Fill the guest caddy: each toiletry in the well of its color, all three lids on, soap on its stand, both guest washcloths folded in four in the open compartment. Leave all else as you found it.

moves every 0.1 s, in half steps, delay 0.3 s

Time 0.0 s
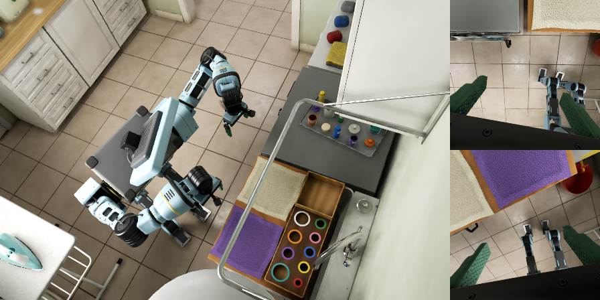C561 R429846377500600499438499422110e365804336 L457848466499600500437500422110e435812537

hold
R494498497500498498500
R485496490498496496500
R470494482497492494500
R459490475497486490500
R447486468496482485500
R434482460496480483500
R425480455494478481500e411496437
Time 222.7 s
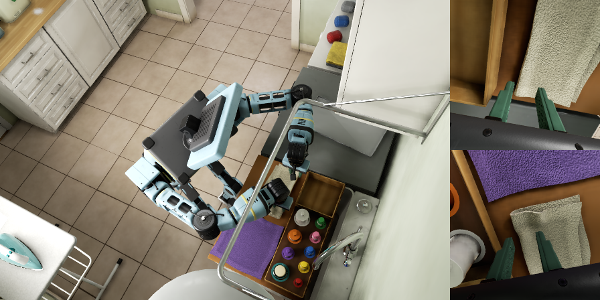C561 R498888380500600500411500546033e428832346 L519888419500600500411500546033e532844495

hold
R496500496 L498500498500496500500
R491500491 L496500496500490500503
R486498484 L494500495500486500500
R482496478500500500503 L491500493500482500500
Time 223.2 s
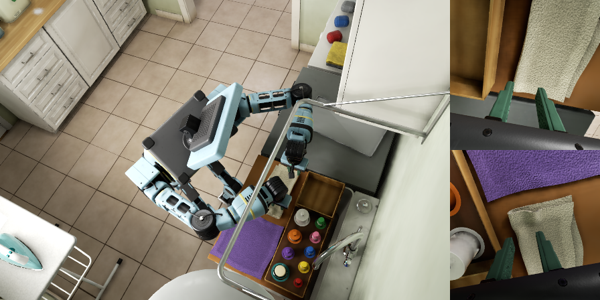C561 R497884381500600500411500546033e427831346 L518885420500600500411500546033e532842495

R477496473 L489500491500476500500
R473496469500500500503e471490473 L487500490500472500504
R470496464 L485500490500468500500
R468496464 L485500488500466500503
R468498464 L485500488500466500500
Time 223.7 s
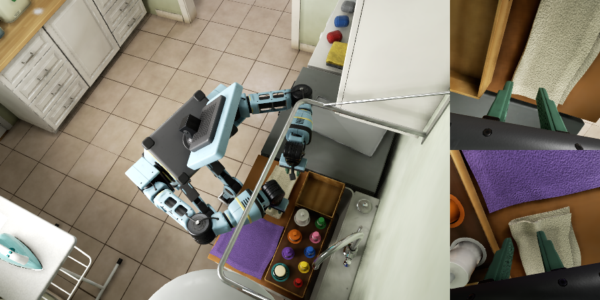C561 R493884377500600500411500546036e423830341 L516884419500600500406500535036e533842493

R468496462500500500504 L485500488500466500500
R468496462 L485500488500468502500
R468496464 L485500488500468502505e500492486
R468496464 L485500490500466500500
R468496464500500502504 L485500490500466500503
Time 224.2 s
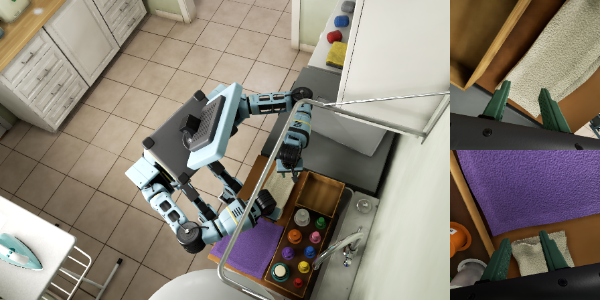C561 R484883366501600500411500546042e414829333 L512884416500600500400500501043e533842489

R468496462 L485500490500466500500
R468496462e460494479 L487502490500466500500
R468496464e462492482 L489502491500468500500
R468498464498500500505 L489502489500466500506
R466500464 L487504488500466500500
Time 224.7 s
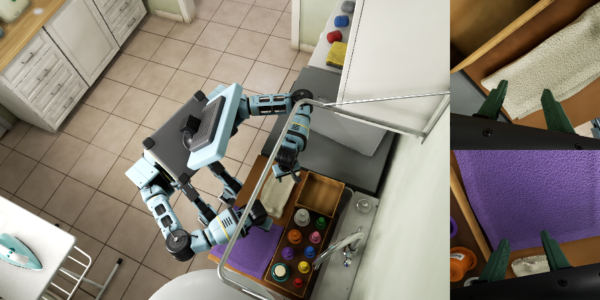C561 R475882356500600500411500546046e404829326 L508885413500600500405500469051e533841485

R464500462 L483506486500466502503
R462500461 L483506486500468502500
R460500461500500500505 L484508484500468500504
R460502463 L486510484500466500500
R460502463 L485512486500466500503e498498484
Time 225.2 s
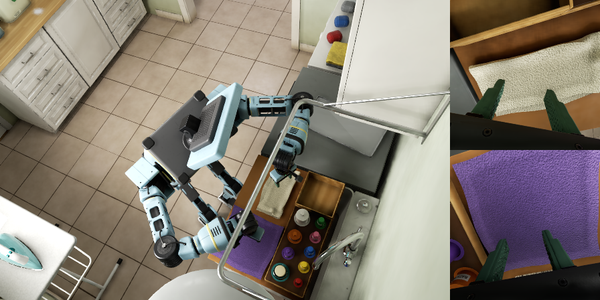C561 R466881346500600500411500546051e393829321 L504885410500600500420500440060e532841481

R460504463 L489512489500468500500e498496486
R464502466500500500504 L491510489500472500500
R471502475 L493508491500476500500
R480504480 L495510493500480500500
R486506484 L496516496500488500500
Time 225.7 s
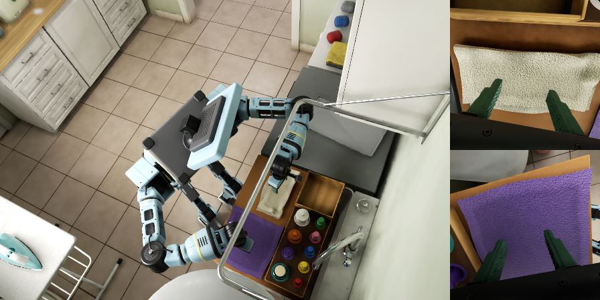C561 R455882335500600500411500546056e380831317 L500888406500600500442500418067e532841476

R489506487e488498499 L496522496500496500503
R493506491e490498499 L496528498
R495506491e496500500 L498530498498500500500
R495508493 L500530500
R497506494 L502524500
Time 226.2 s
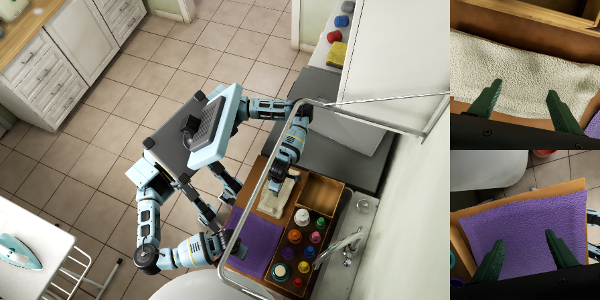C561 R450883330500600500411500546060e374832315 L499892404500600501455500411070e531843473

L500514500500500500500
L500506500500500500497
L500506500500500500509
hold
hold
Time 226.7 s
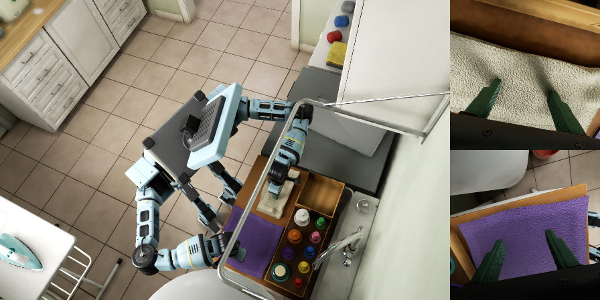C561 R449884328501600500411501546060e372832315 L499898404500600500455500411070e531846474

hold
L500508500
L500508500500500500494
hold
L500508500502500502494
L500508500502500502494
L500508500500500500500
L500508500500500500494
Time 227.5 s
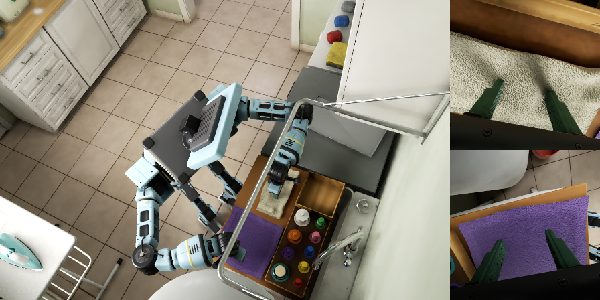C561 R449884328501600500411501546060e372832315 L499898404500600500455500410064e531846474

hold
L500508500500500500494
hold
L500508500500500500494
hold
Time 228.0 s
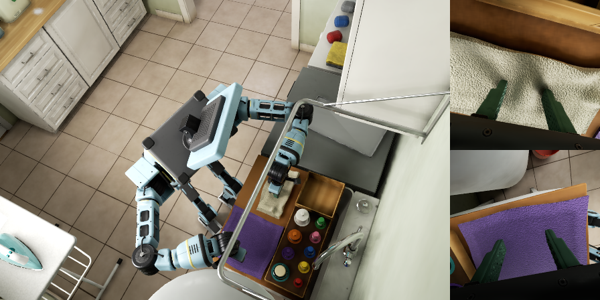C561 R449884328501600500411501546060e372832315 L499898404500600500456500410053e531846473

L500508500500500502494
hold
L500508500500500500494
hold
L500508500502502500494
